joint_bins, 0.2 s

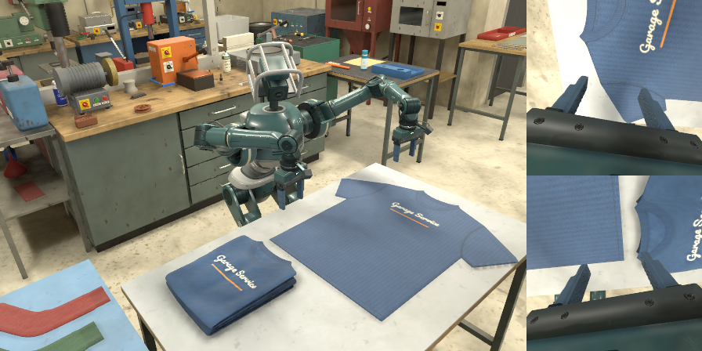R joints 135 45 -124 84 -61 93 23, 488 -300 1003, 1 0 -100, 13 -99 0, 77. L joints 131 42 -124 83 -61 90 25, 503 281 979, 0 0 -100, -12 -99 0, 77. Torso joints 253. Base. Camera 1366 -1051 1724, -71 52 -48, 61 79 -4

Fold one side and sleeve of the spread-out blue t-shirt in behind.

127 128 126 128 128 125 148 173 128 129 125 128 128 126 147 173 128 128 128 128
